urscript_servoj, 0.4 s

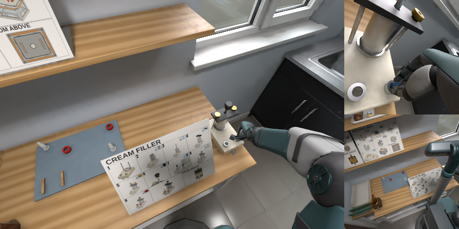R joints -54 42 104 -3 0, 400 492 76, 0 0 -100, 59 81 0, 4, tips 16 35 125, 21 57 126, 4 50 125. Torso joints 706. Base. Head 72 54. Camera -37 242 787, 18 55 -81, 95 -31 0
servoj([-0.9405, 0.7304, 1.8164, -0.0536, 0.0020])
rq_move(245)
set_thumb([0.016, 0.035, 0.125])
set_index([0.021, 0.057, 0.126])
set_middle([0.004, 0.050, 0.125])
set_torso([0.706])
set_base([0.000, 0.000, 0.0000])
set_head([1.2505, 0.9482])

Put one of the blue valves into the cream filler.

servoj([-0.9408, 0.7436, 1.8120, -0.0638, 0.0022])
rq_move(254)
set_thumb([0.018, 0.042, 0.123])
set_index([0.020, 0.049, 0.123])
set_middle([0.004, 0.051, 0.125])
set_head([1.2485, 0.9481])
